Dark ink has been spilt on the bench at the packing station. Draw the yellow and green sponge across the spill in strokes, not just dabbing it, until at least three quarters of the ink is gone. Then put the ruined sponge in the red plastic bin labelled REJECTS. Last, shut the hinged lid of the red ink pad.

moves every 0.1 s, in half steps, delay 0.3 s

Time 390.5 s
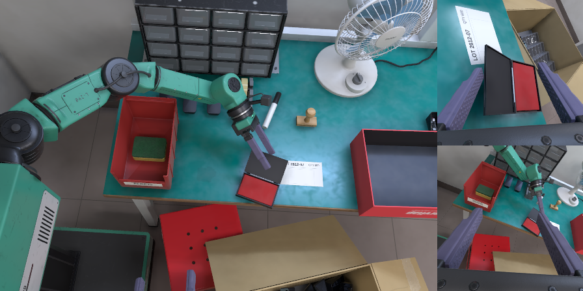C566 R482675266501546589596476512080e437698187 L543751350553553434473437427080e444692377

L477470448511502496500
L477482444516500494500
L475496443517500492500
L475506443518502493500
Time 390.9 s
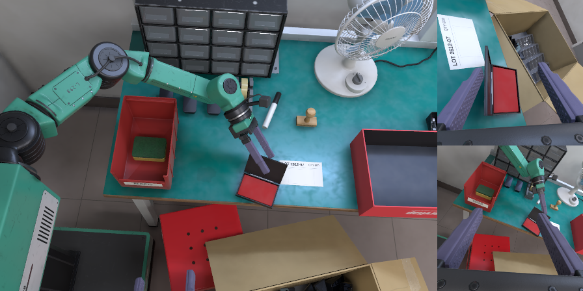C566 R482675266501546589596476512080e437698187 L540742342553554435472439426080e439686382

L478520446518502493500
L480532452516500494500
L483542460513500495500
L487544470508500497500
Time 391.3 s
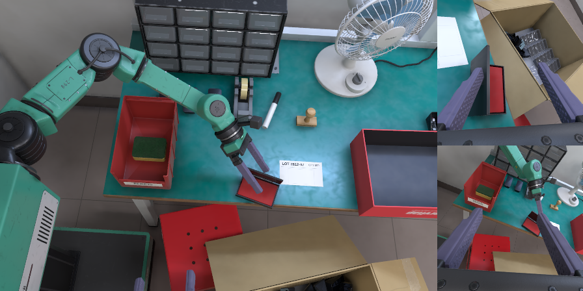C566 R482675266501546589596476512080e437698187 L536742330556560443469451418080e436682385

L491544485
L494536493
L496524498
L498514499
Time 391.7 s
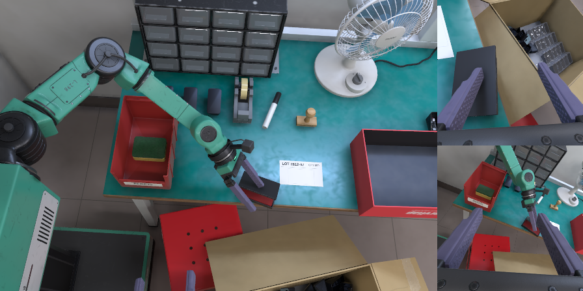C566 R482675266501546589596476512080e437698187 L533751322558562448467459415080e438684383

L498506499
hold
hold
L497476501
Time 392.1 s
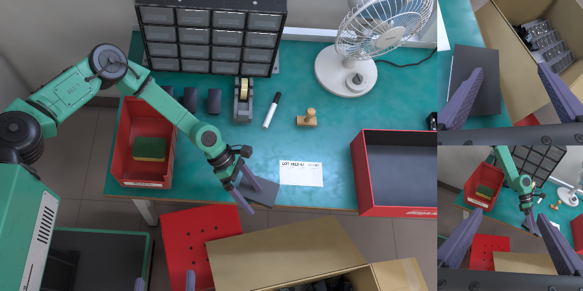C566 R482675266501546589596476512080e437698187 L532756322558562448467459415080e438688382

L495448502
L484424511e488440517
L472416523e470442524
L468416527e456466524
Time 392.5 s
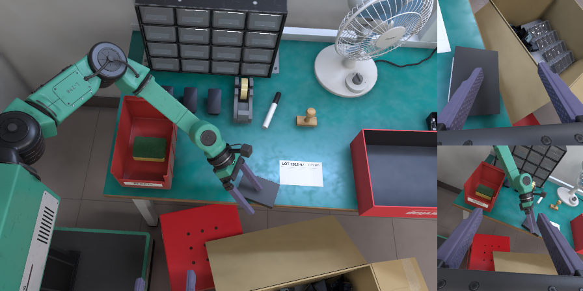C566 R482675266501546589596476512080e437698187 L532753322559562448467459415080e438687383

L466426527e453488523
L475444522e464496517
L483462514e477500507
L491478505e491500505
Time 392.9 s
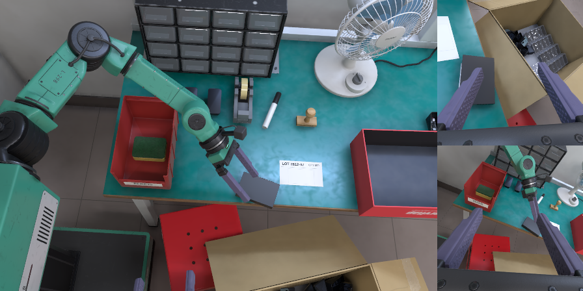C566 R482675266501546589596476512080e437698187 L528738326559562448468459415080e431676387

Le500502500
L498498499
hold
hold
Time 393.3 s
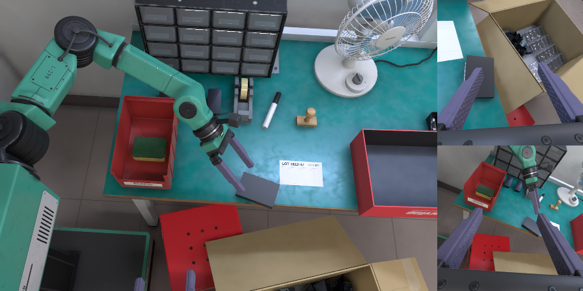C566 R482675266501546589596476512080e437698187 L524729329559562448468459415080e425676390

hold
hold
hold
hold
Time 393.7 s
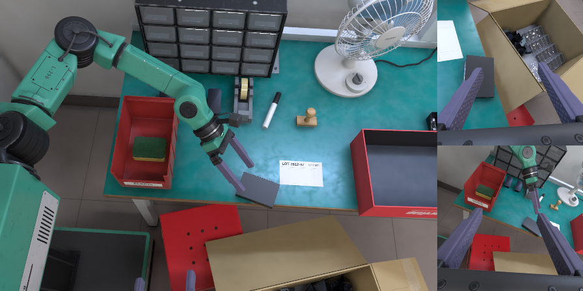C566 R482675266501546589596476512080e437698187 L524729329558562448468459415080e425676390

hold
hold
hold
hold
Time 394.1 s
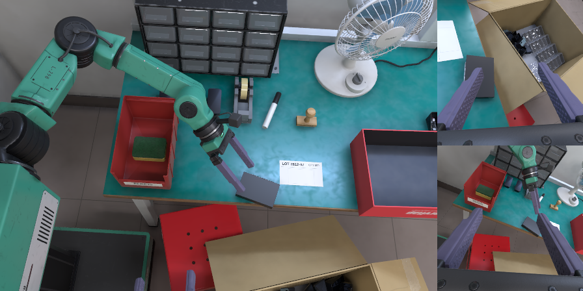C566 R482675266501546589596476512080e437698187 L524729329558562448468459415080e425676390

hold
hold
hold
hold
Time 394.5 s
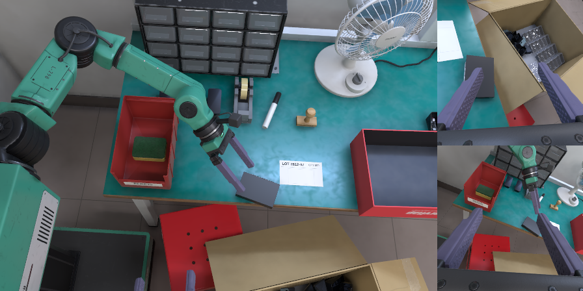C566 R482675266501546589596476512080e437698187 L524729329558562448468459415080e425676390

hold
hold
hold
hold
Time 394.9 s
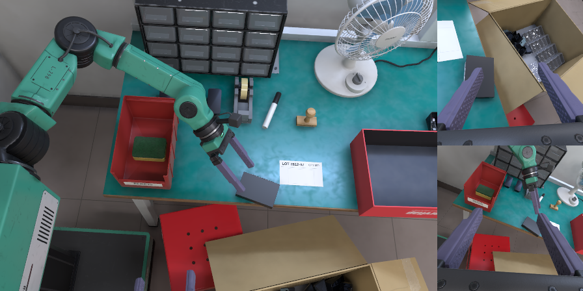C566 R482675266501546589596476512080e437698187 L524729329558562448468459415080e425676390

done
